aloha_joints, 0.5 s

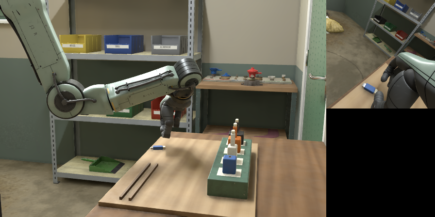R joints -16 14 94 43 -109 -71, 446 247 862, -16 1 -99, -24 97 5, 15, tips 22 32 129, 23 80 130, 7 52 90, -14 48 79. Torso joints 684. Base. Camera 641 -974 1201, -16 97 -20, 99 16 1
[-0.280, 0.238, 1.642, 0.749, -1.901, -1.246, 0.13, 0.022, 0.032, 0.129, 0.023, 0.080, 0.130, 0.007, 0.052, 0.090, -0.014, 0.048, 0.079, 0.684, 0.000, 0.000, 0.000]

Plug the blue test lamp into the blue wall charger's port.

[-0.327, 0.260, 1.544, 0.713, -1.910, -1.194, 0.13, 0.023, 0.032, 0.129, 0.024, 0.080, 0.130, 0.008, 0.052, 0.089, -0.014, 0.049, 0.079, 0.684, 0.000, 0.000, 0.000]
